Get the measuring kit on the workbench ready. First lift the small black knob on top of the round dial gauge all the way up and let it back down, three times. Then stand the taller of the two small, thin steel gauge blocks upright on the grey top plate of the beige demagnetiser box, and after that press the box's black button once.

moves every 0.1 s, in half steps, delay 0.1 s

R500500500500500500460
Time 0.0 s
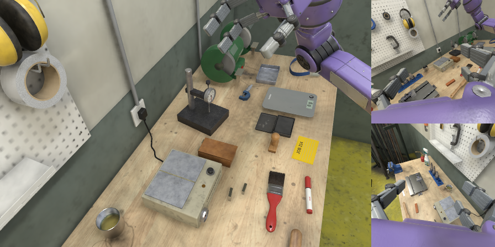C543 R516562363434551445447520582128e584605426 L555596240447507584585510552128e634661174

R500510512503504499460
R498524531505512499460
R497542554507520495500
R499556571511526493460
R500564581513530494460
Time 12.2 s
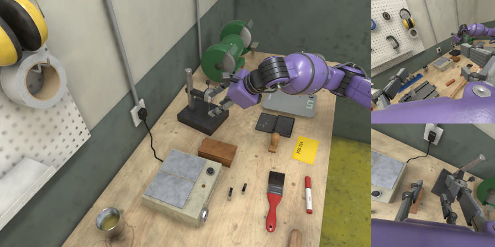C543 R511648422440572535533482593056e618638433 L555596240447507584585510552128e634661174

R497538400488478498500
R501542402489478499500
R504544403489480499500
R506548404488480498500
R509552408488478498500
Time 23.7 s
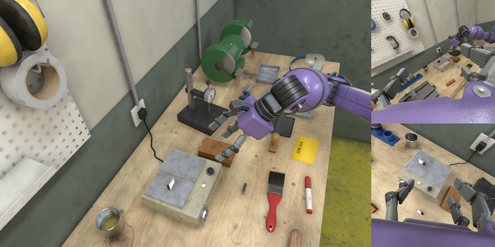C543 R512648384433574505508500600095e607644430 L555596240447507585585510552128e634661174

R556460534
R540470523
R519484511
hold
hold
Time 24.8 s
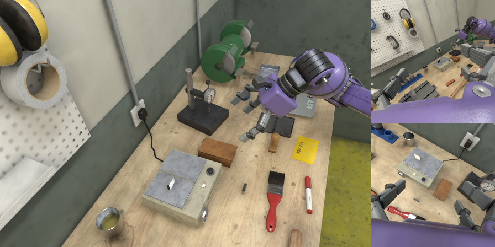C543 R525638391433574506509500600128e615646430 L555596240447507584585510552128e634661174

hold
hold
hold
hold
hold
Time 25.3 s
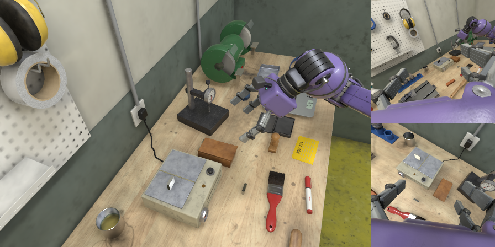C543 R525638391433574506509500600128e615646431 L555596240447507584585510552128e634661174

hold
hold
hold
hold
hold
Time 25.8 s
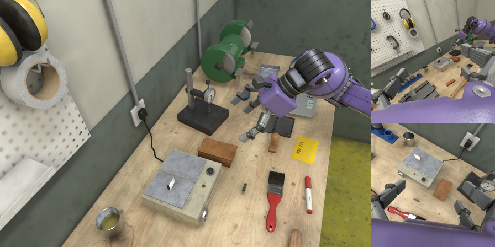C543 R525638391433574506509500600128e615646431 L555596240447507584585510552128e634661174

done
